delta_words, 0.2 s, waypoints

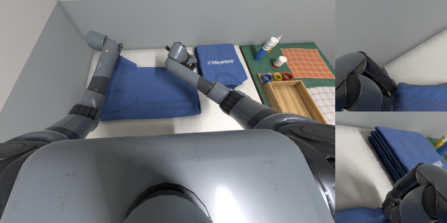R 126 584 532, 1 100 1, 82 -2 57, 0, tips 18 48 120, 24 55 124, 6 58 124, -13 52 121. L -321 545 583, 0 100 1, 24 1 -97, 0, tips 16 -43 122, 24 -58 124, 6 -57 124, -13 -53 121. Base. Head -3 69. Camera 630, 0 93 36, 100 0 0

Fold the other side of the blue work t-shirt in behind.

R right 1 up 3 near 5 tipnear 1 ccw 6t504522488i499483492m500490495r500500500 L right 1 up 9 near 11 cw 1t505472485i498519491m500509496r500500500 B500500500
